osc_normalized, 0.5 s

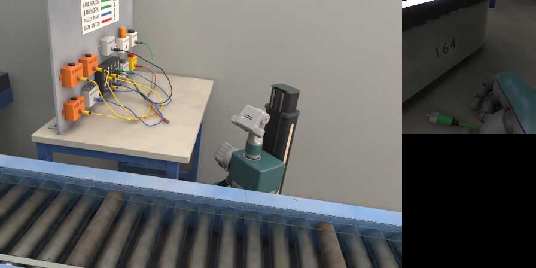R -52 -288 26, -22 53 -82, 92 38 0, 13, tips 17 27 106, 17 67 108, 6 43 74, -10 40 66, -21 39 60. Base. Camera 1139 989 1486, -56 -71 -43, -81 58 9

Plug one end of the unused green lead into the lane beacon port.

[-0.072, 0.175, -0.151, 0.003, 0.000, -0.081, 0.73, 0.000, 0.000, 0.000, 0.000, 0.000, 0.000, 0.000, 0.000, 0.000, 0.000, 0.000, 0.000, 0.000, 0.000, 0.000, -0.001, 0.001, -0.001]
